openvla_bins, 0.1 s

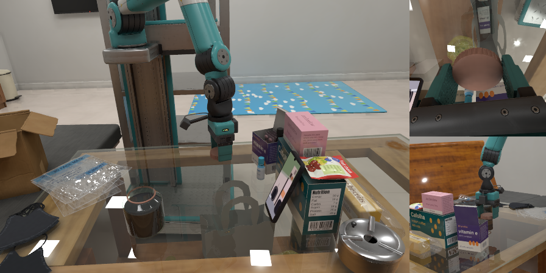R 49 43 832, 5 91 41, -24 -39 89, 65. Camera 477, -5 -91 -41

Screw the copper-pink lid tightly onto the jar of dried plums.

117 124 113 128 118 125 149
